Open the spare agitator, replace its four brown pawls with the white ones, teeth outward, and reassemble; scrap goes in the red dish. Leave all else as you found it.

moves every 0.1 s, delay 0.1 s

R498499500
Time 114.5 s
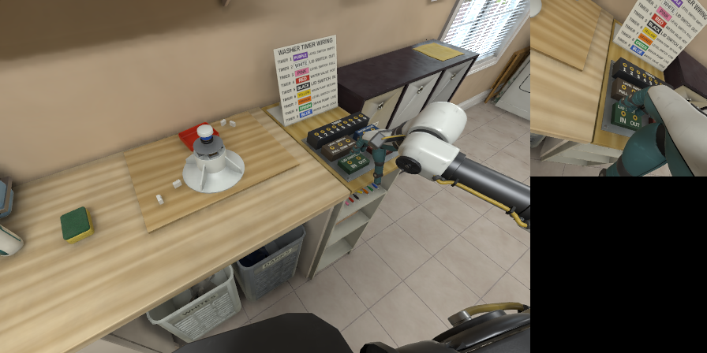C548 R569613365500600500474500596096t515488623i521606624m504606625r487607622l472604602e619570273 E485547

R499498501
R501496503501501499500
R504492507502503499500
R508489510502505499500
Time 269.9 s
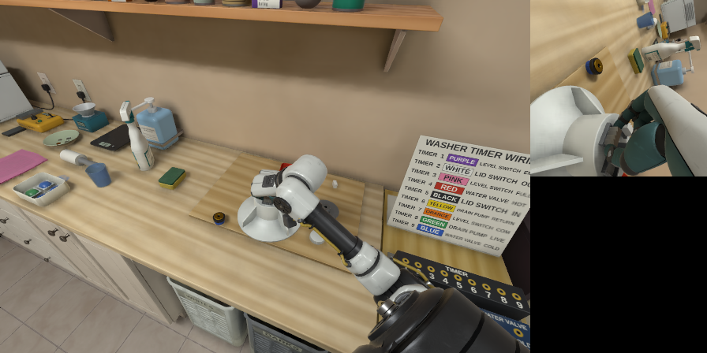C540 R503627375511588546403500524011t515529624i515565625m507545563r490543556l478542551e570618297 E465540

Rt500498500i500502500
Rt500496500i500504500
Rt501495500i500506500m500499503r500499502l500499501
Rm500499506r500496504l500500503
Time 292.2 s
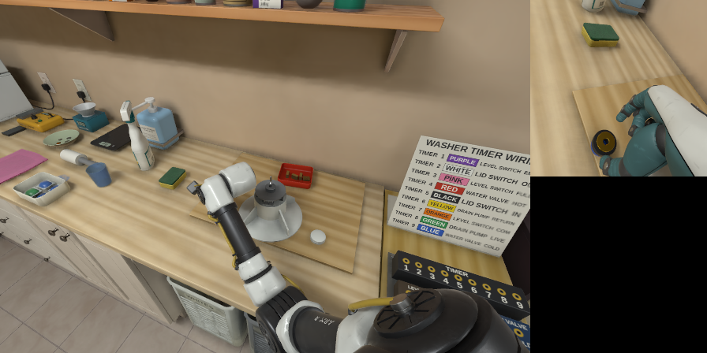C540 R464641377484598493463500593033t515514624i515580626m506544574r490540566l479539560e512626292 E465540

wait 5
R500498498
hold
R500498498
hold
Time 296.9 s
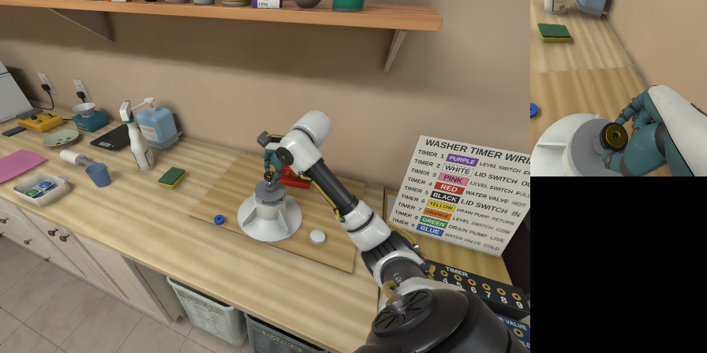C540 R505612384484598493463500593021t515522624i515571625m506545563r490543556l478542551e565608313 E465540

R499514499
R499511499
R499506499
R499503499
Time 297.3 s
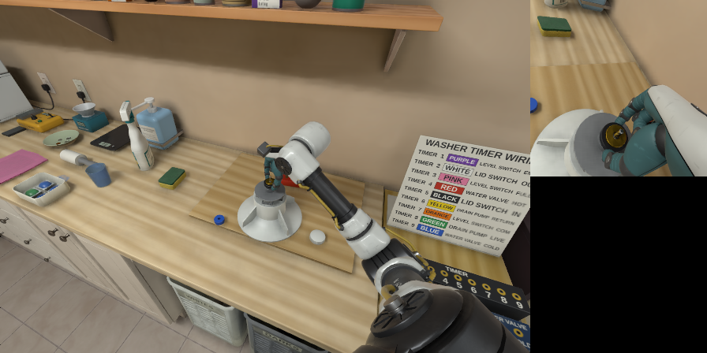C540 R505618384484598493463500593021t515522624i515571625m506545563r490543556l478542551e566611310 E465540

hold
hold
hold
Rt500506499i500494499
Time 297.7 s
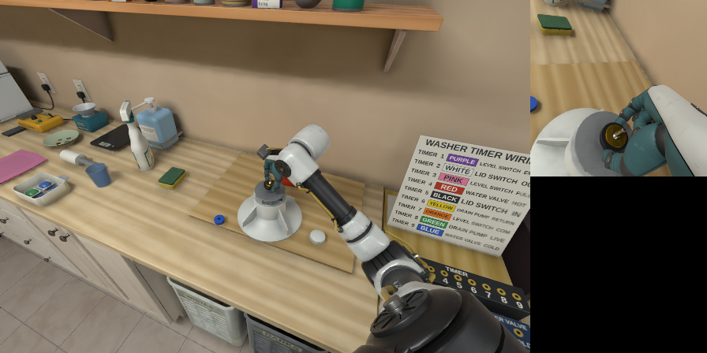C540 R505619384484598493463500593021t515522624i515571625m506545563r490543556l478542551e566611309 E465540

Rt500501500i500499500
Rt500498500i500502500
Rt500496500i500504500
Rt500493500i500507500m500499503r500499502l500499501
Rt500495500m500499506r500497503l501497503
Rt500498500m500500506r500498506l501498505
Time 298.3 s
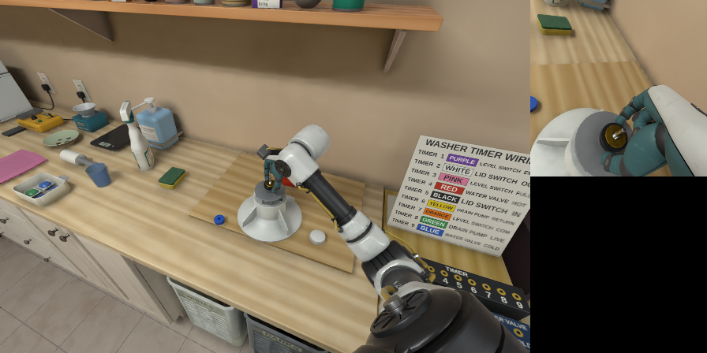C540 R505619384484598493463500593028t515517624i515576626m506544564r490543556l478542551e566611309 E465540

Ri500501500m500500506r500499504
R499493499m500500505l500500502
R499485499r500500502l500500503
R499477498m500500502
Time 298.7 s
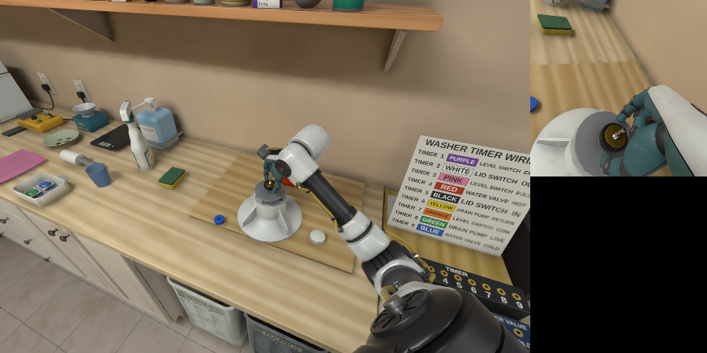C540 R505618384484598493463500593031t515515624i515579626m506544573r490540562l479539556e565610310 E465540

R498472498r500500502l500500503
R492478498501497499500t500503500i500497500r500500503
R479495496501494498500t501508500i501492499m500500498r500500501l501500500
R467514494501489497500t500503500i500497500m499500500r500500502l501500500
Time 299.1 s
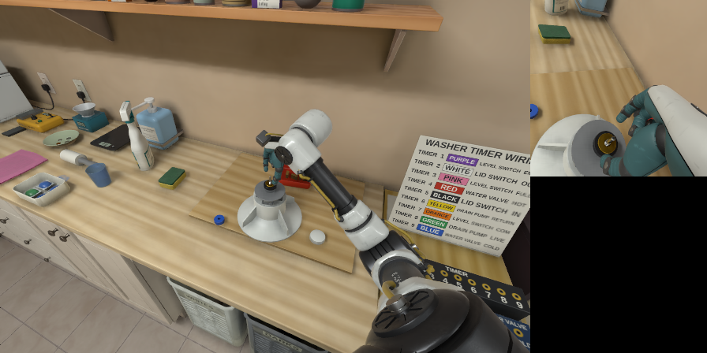C540 R503609383485599494460500592029t515517624i515577626m506544574r490540565l478539559e558610314 E465540

R458527493502482496500t500499500i500501500m500500501l500500501
R455534492503478495500l500500501
R455536492504477495500i500502500
R456535491504477496500
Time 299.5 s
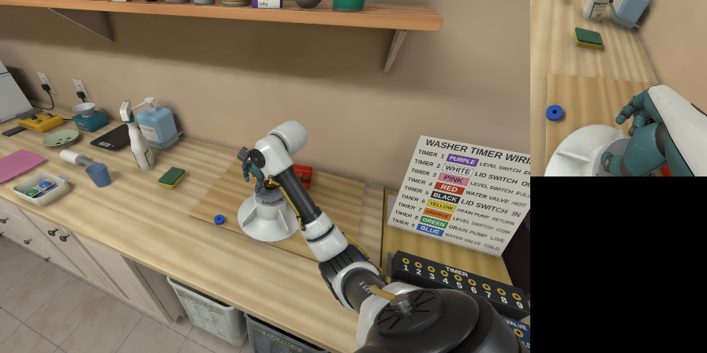C540 R487621380492599493438501579027t515518624i515576625m506544574r490540566l479539560e536620308 E465540

R456535491505477496500
R459535491505479497500
R463534492504481497500
R473528494503486498500
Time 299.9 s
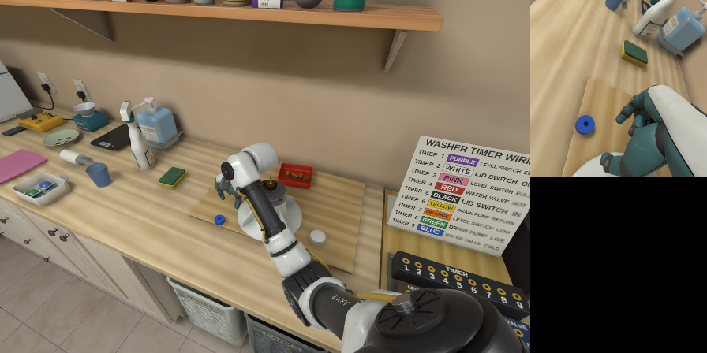C540 R472635378498600497419500558028t515517624i515577625m506544574r490540566l479539560e523622303 E465540

R484521496502493499500
R494512497501498500500
R498505498
hold
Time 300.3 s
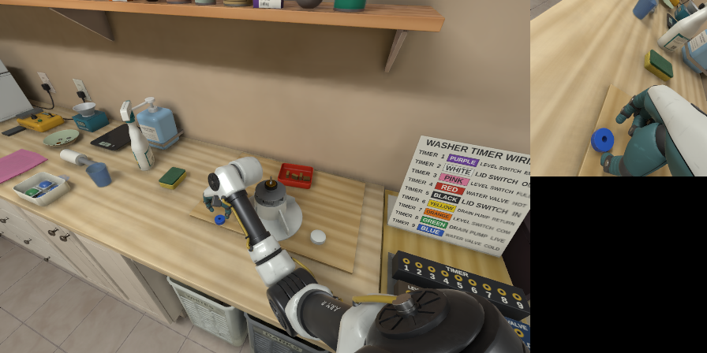C540 R464645377500600499412501547028t515517624i515577625m506544574r490540566l479539560e517623300 E465540

hold
hold
R499502498501500500500
R499507497501499500500
R500510497
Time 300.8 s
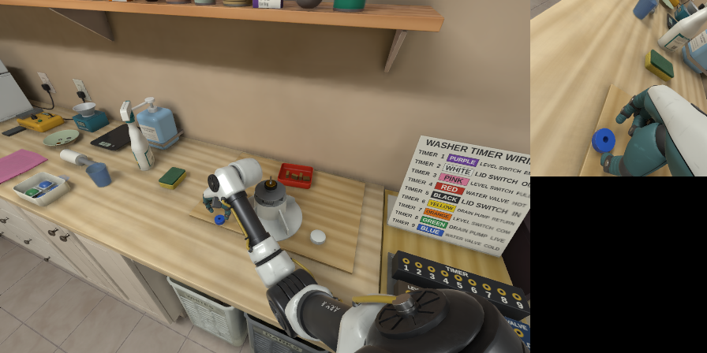C540 R464646376500600500412500547028t515517624i515577625m506544574r490540566l479539560e517623299 E465540

R500510498
R500508498
R500504499t500505500i500495500
R500502499
